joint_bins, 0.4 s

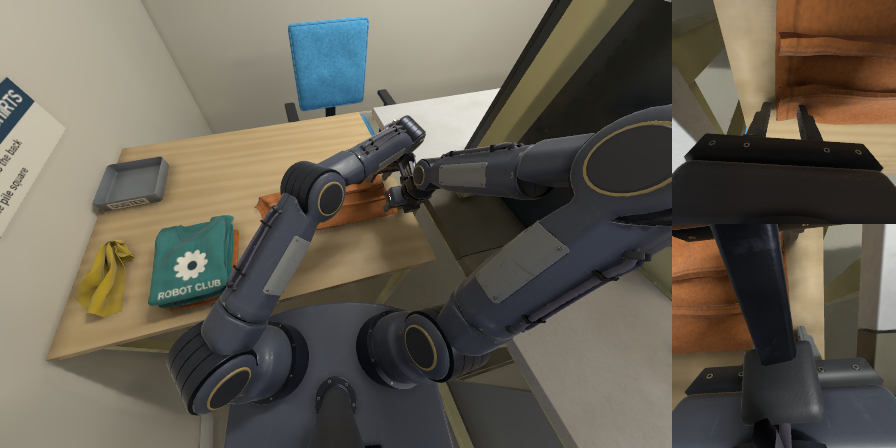R joints -9 16 -14 120 -16 26 -2, 441 -223 17, 31 12 -94, 17 -98 -7, 38. L joints -43 79 4 35 -36 77 -118, 567 -197 16, 28 12 -95, -17 98 7, 38. Torso joints 386. Base. Head -5 58. Camera 41 -8 585, 53 -4 -85, -9 -100 0

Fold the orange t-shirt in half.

126 128 128 129 128 127 131 65 129 125 128 133 128 126 129 65 128 128 128 128 128 128
